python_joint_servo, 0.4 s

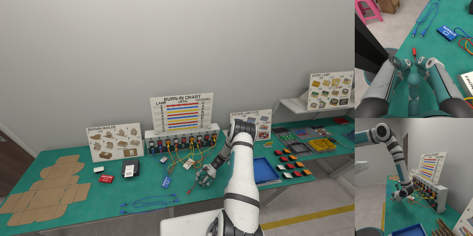R joints 27 71 93 -147 -65 155, 420 -45 67, -32 73 -61, 74 -21 -64, 20, tips 0 -17 147, 16 -5 147, 10 13 147, 12 -17 93, -16 -5 146. Torso joints 834. Base. Camera 27 172 1010, 76 -12 -64, -16 -99 0
arm.servo_j([0.477, 1.236, 1.629, -2.561, -1.139, 2.699])
arm.gripper.move(0.020)
arm.move_thumb(0.000, -0.017, 0.147)
arm.move_index(0.016, -0.005, 0.147)
arm.move_middle(0.010, 0.013, 0.147)
arm.move_ring(0.012, -0.017, 0.093)
arm.move_little(-0.016, -0.005, 0.146)
torso.move(0.834)
base.move(0.000, 0.000, 0.000)

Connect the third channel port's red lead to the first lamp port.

arm.servo_j([0.454, 1.241, 1.651, -2.543, -1.114, 2.687])
arm.move_thumb(0.000, -0.017, 0.146)
arm.move_middle(0.010, 0.014, 0.146)
arm.move_ring(0.013, -0.017, 0.093)
arm.move_little(-0.015, -0.005, 0.146)
